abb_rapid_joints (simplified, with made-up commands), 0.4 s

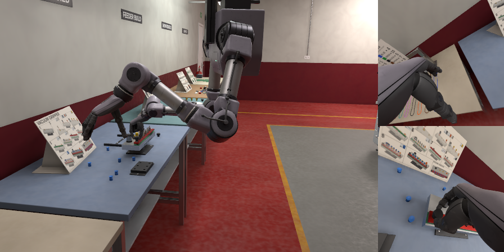R joints -4 2 98 -19 -63 38, 450 -335 124, 0 1 -100, 83 -55 0, 9, tips 15 29 124, 22 63 125, 5 45 63, -12 43 56, -28 40 51. L joints 10 30 120 26 -90 14, 498 376 336, 0 0 -100, -100 0 0, 96, tips 15 12 123, 26 -105 124, 5 -106 125, -16 -106 122, -40 -102 103. Torso joints 689. Base. Camera 327 1387 615, -10 -97 -24, -100 10 1
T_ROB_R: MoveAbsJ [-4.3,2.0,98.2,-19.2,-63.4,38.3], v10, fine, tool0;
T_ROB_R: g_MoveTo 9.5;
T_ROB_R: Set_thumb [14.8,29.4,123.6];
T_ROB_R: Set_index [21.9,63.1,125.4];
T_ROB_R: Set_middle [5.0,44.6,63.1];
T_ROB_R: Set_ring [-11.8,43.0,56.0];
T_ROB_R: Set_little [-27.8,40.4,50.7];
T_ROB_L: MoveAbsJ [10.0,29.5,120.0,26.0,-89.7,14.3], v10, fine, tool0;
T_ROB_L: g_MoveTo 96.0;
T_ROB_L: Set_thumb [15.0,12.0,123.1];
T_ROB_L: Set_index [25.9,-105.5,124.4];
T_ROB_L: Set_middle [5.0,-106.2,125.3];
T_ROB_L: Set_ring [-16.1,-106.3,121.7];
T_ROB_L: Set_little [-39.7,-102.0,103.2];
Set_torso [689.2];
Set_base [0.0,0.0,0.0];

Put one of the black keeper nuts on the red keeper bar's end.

T_ROB_R: MoveAbsJ [7.9,-6.0,80.9,-43.0,-87.9,89.4], v300, fine, tool0;
T_ROB_R: g_MoveTo 0.0;
T_ROB_R: Set_thumb [18.7,48.1,117.6];
T_ROB_R: Set_index [19.9,42.1,117.3];
T_ROB_R: Set_middle [5.0,44.6,63.0];
T_ROB_R: Set_ring [-11.7,43.1,56.0];
T_ROB_R: Set_little [-27.6,40.5,50.7];
T_ROB_L: MoveAbsJ [10.0,29.6,120.0,26.1,-89.7,14.3], v10, fine, tool0;
T_ROB_L: Set_index [25.9,-105.4,124.4];
Set_base [-0.1,-0.2,0.0];
